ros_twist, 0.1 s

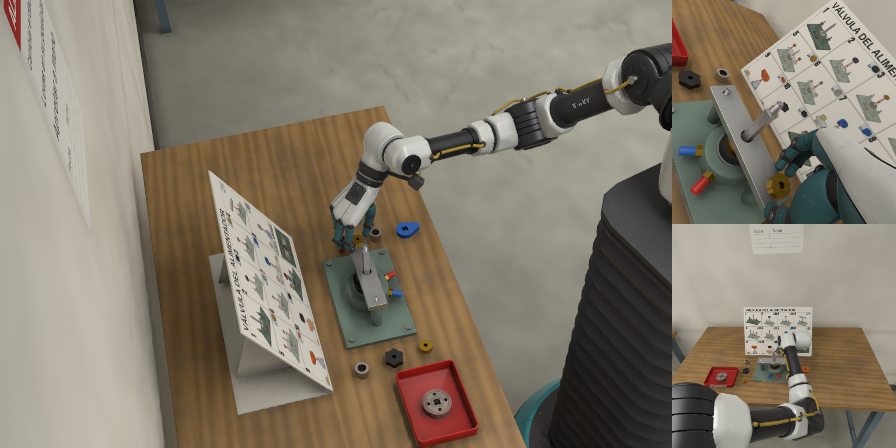R 492 -438 112, 0 -2 -100, 96 29 0, 36, tips 15 21 124, 23 72 125, 6 73 125, -10 40 66, -21 40 59. Base. Camera 1062 681 1562, -28 -61 -74, -88 48 -5

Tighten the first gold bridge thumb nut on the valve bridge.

twist: {linear: {x: 0.003, y: -0.004, z: -0.004}, angular: {x: -0.03, y: 0.02, z: 1.67}}
gripper: {position: 0.037}
thumb: {thumb_x: 0.000, thumb_y: 0.000, thumb_z: 0.000}
index: {index_x: 0.000, index_y: 0.000, index_z: 0.000}
middle: {middle_x: 0.000, middle_y: 0.000, middle_z: 0.000}
ring: {ring_x: 0.000, ring_y: 0.000, ring_z: 0.000}
little: {little_x: 0.000, little_y: 0.000, little_z: 0.000}
cmd_vel: {linear: {x: 0.000, y: 0.000}, angular: {z: 0.00}}
